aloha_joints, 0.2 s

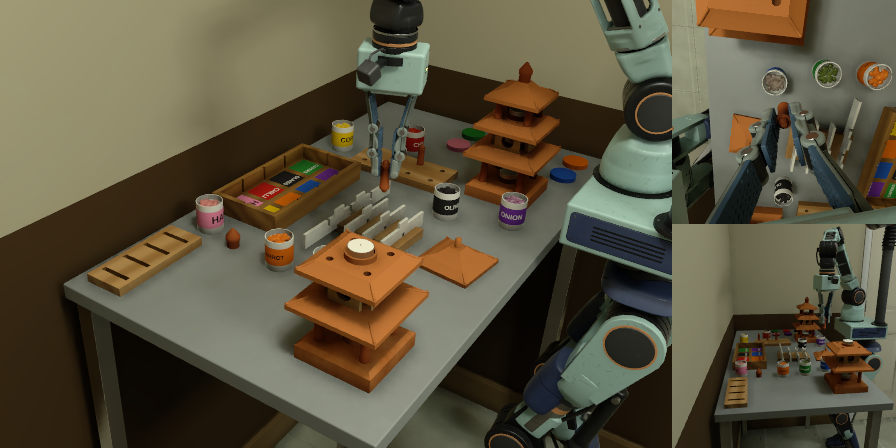R joints -18 26 49 92 -21 72 -41, 320 396 244, 0 0 -100, 93 36 0, 14. Torso joints 398. Base. Camera -194 1317 748, 47 -72 -51, -83 -56 4
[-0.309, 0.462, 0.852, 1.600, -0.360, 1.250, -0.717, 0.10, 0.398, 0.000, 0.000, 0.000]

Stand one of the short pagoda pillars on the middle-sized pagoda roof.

[-0.449, 0.541, 0.851, 1.468, -0.408, 1.319, -0.689, 0.07, 0.398, 0.000, 0.000, 0.000]
